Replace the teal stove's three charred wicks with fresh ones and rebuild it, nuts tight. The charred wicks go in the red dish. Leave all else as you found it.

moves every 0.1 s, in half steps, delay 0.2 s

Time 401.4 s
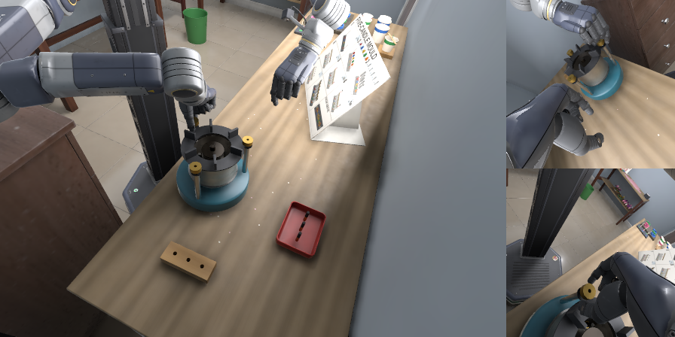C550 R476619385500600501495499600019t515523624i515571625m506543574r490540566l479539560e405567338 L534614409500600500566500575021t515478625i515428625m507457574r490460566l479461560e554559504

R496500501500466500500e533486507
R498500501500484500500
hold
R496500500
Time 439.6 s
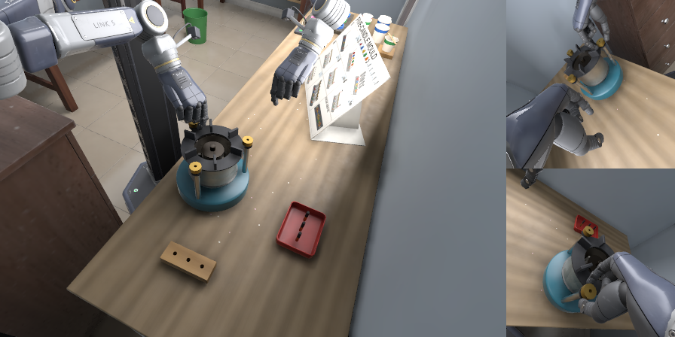C550 R476619385500600500578500437016t516525624i517568625m507545563r490543556l478542551e414556338 L534614410500600500566500575021t515478625i515428625m507457574r490460566l479461560e554559504

R496500501502410499500e405452509
R496500501503418501500i501501500e446428517
R498500501502432499500
R502498499501442497500m500500501r500500501e486480508
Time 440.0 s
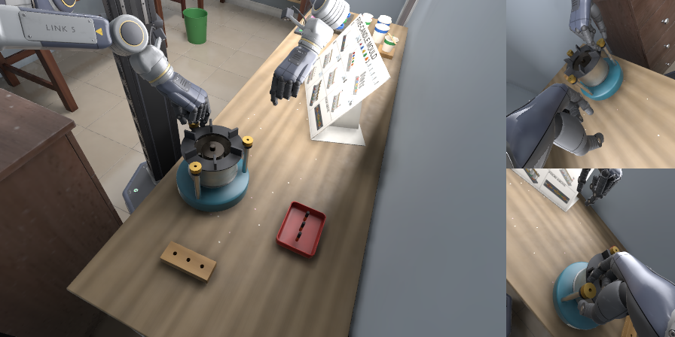C550 R475619385499600499600501498019t516523624i517570625m507545563r490543556l478542551e391547338 L533613409500600500566500575021t515478625i515428625m507457574r490460566l479461560e554559504

R501498497502446499500i499500500m500499503r500499502l500499501e486524497
R499500498500442500500i498500500m500499506r500497503l501497503e487570488
R496500501500436500500m500500506r500498505l501498505e492612486
R497498503500430500500m500500506e511610489
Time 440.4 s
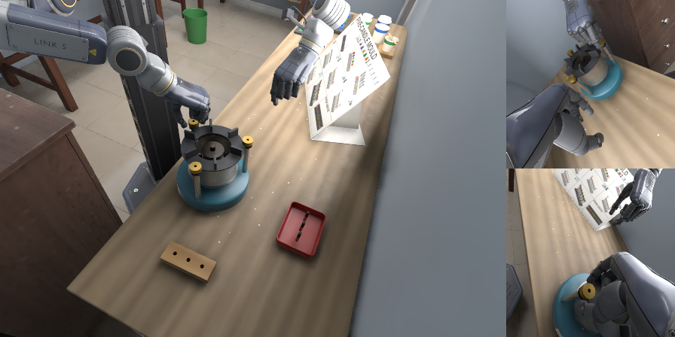C550 R476619384499600500591501541019t516523624i517570625m507544565r490542557l478541551e387542340 L534614410500600500566500575021t515478625i515428625m507457574r490460566l479461560e554559504

R497500503500416500500t499500500m500500505l500500502
R499500503500402500500r500500502l500500502e569552495
R499500503500396500500r500500502e589528497
R498500501499398498500m500500501r500500502e595506501
